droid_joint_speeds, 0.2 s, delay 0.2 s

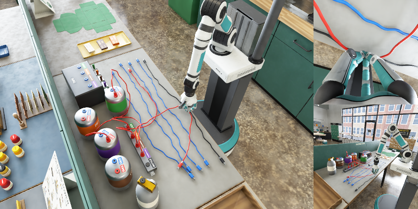R joints -25 35 135 1 11 142, 376 146 41, 0 0 -100, -47 -88 0, 6, tips 0 -10 146, 4 -1 148, 6 9 146, -7 10 147, -15 -4 147. Torso joints 747. Base. Camera 1008 910 1285, -30 -56 -78, -88 47 0

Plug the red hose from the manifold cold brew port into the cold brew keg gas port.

[0.48, 0.06, 0.00, -0.11, -0.03, -0.10, 0.92, 0.000, 0.000, 0.000, 0.000, 0.000, 0.000, 0.000, 0.000, 0.000, 0.000, 0.000, 0.000, 0.000, 0.000, 0.000, 0.000, 0.000, 0.000, 0.00]
